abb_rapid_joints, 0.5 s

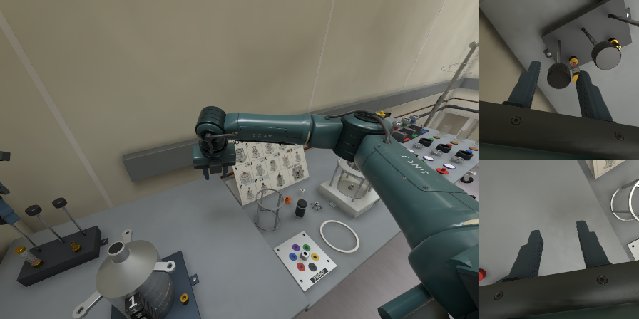R joints 92 29 -90 94 -108 86 75, 545 -106 222, 34 -5 -94, -16 -99 -1, 42. L joints 94 40 -100 39 -82 89 -32, 595 439 194, -2 0 -100, -51 -86 1, 45. Torso joints 485. Base. Camera 113 -30 572, 78 -28 -56, -34 -94 0
T_ROB_R: MoveAbsJ [92.0,28.6,-89.5,94.1,-107.6,85.8,75.4], vmax, fine, tool0;
T_ROB_R: g_MoveTo 42.3;
T_ROB_L: MoveAbsJ [93.7,40.0,-99.8,39.1,-82.2,88.7,-32.1], vmax, fine, tool0;
T_ROB_L: g_MoveTo 44.9;
Set_torso [485.0];
Set_base [0.0,0.0,0.0];

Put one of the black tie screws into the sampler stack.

T_ROB_L: MoveAbsJ [93.6,39.4,-99.9,38.0,-82.2,89.2,-32.5], vmax, fine, tool0;
T_ROB_L: g_MoveTo 13.9;
Set_base [-0.2,-0.2,0.0];
